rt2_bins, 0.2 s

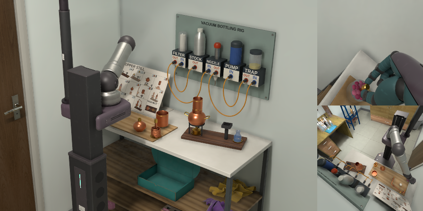R 380 460 66, 0 3 -100, -10 99 2, 3, tips 15 33 125, 16 59 126, 7 44 74, -10 40 66, -22 39 60. Base. Camera -1631 -1690 1354, 72 57 -40, 63 -78 1

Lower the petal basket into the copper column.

0 128 128 128 128 128 128 255 128 128 127 127 127 128 128 128 128 128 128 128 128 128 127 128 128 128
